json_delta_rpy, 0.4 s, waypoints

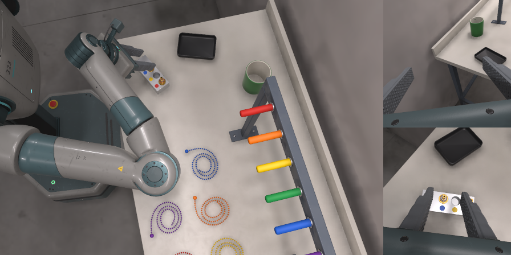R 464 12 111, 48 31 -82, 54 -84 0, 50. L 565 404 284, 67 -59 -45, -69 -72 -9, 128. Camera 545 -511 1051, 4 29 -95, 99 -12 0

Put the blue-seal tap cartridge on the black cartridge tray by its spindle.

{"right": {"position": {"x": 4.4, "y": 7.0, "z": -20.7}, "grip": 0.17}, "left": {"position": {"x": 0.0, "y": 0.1, "z": 0.0}, "rotation": {"roll": 0.1, "pitch": -0.1, "yaw": 0.0}}}
